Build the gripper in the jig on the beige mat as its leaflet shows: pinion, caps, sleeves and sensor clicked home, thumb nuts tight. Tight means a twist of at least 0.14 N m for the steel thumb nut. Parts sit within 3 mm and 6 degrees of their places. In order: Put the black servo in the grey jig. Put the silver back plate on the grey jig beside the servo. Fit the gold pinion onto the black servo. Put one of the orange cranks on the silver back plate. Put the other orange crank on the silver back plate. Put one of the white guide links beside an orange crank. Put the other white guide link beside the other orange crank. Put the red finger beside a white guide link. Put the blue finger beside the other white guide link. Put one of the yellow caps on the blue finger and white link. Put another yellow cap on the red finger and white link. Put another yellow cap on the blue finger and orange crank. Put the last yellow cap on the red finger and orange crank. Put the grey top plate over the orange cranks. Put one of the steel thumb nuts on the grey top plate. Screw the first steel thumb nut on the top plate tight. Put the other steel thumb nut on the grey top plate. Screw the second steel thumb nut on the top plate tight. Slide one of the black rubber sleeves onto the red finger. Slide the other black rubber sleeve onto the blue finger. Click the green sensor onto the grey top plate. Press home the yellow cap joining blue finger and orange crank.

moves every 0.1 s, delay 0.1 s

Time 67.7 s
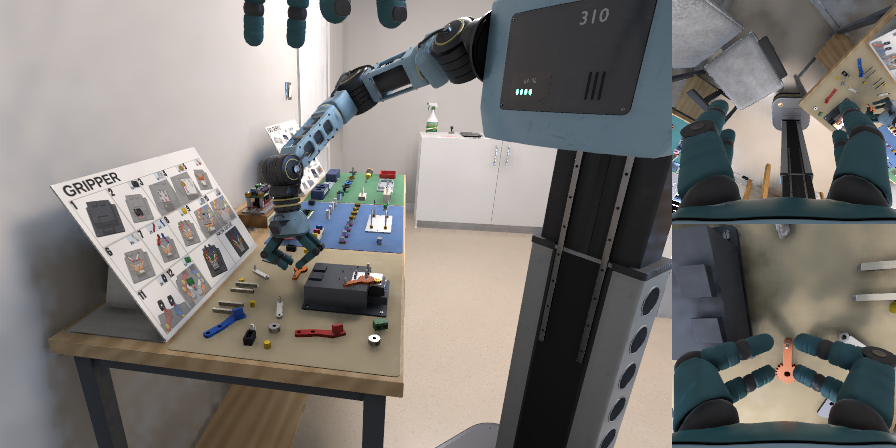C520 R478596442511598483403514520017t519484609i519517609m481517609r481483609e515502501 L495490323500600500450500587111t519566631i519434631m481434631r481566631e568457316

R501510500
R502512500501500501500
R502512500
R502510500t500505500i500495500m500495500r500505500
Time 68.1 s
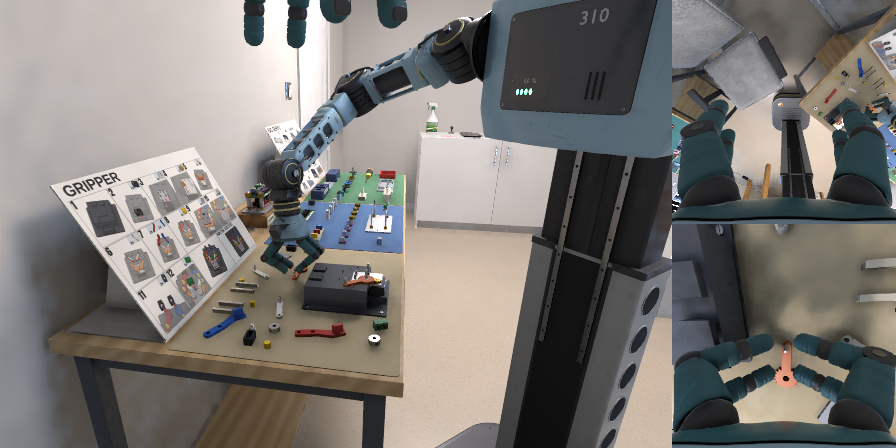C520 R477600442510598484403514520017t519484609i519517609m481517609r481483609e514504499 L495490323500600500450500587111t519566631i519434631m481434631r481566631e568457316

R501506500
R502505500t500505500i500495500m500495500r500505500
Rt500505500i500495500m500495500r500505500
Rt500505500i500495500m500495500r500505500
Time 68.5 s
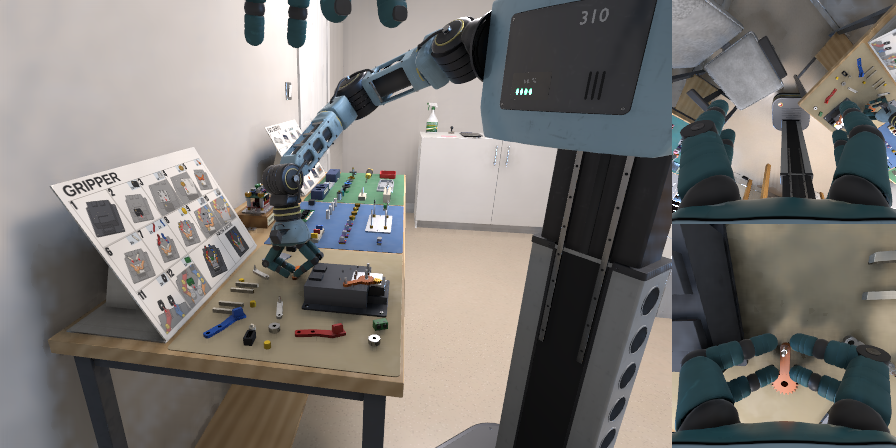C520 R477601442511598483403514520009t519487609i519512609m481512609r481487609e514505499 L495490324500600500450500587111t519566631i519434631m481434631r481566631e568457316

R502502498501500501500t500505500i500495500m500495500r500505500
Rt500506499i500495500m500495500r500505500
Rt500501499i500499500m500499500r500501500
R502502499t500502498i500498498m500497498r500503498
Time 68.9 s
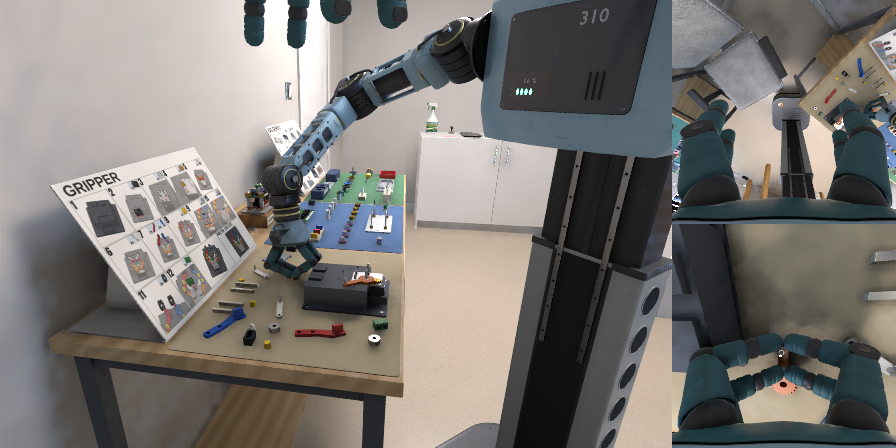C520 R477601442511598483403515520000t519493609i519507609m481507610r481493609e514505499 L495490323500600500450500587111t519566631i519434631m481434631r481566631e568457316

Rt500502497i500496496m500495496r500504497
Rt500503498i500495497r500505497
Rt500502499i500498499m500497498r500502499
Rt500501500i500499500m500498499
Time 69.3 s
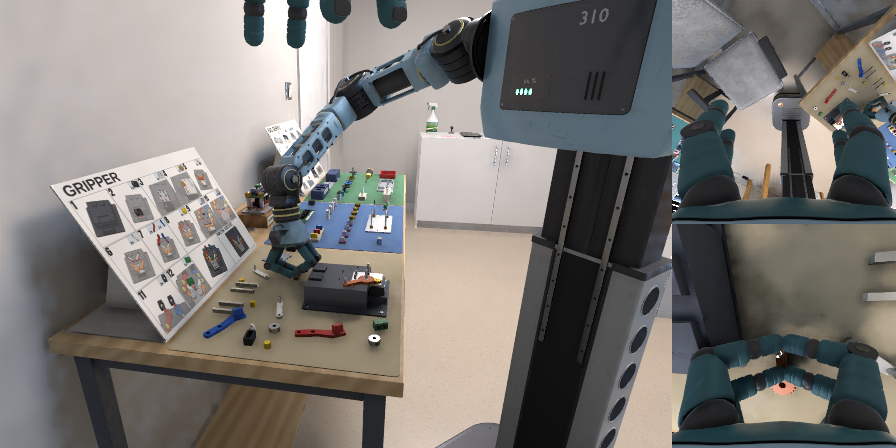C520 R477602442511598483403515520000t519493609i519506608m481506609r481494608e514505499 L495490323500600500450500587111t519566631i519434631m481434631r481566631e568457316

hold
R502501499r500501500
R503497499r500501499
R503491499m500499498
R503479499
R503466499500502501500m500499499
R506454498500508501500
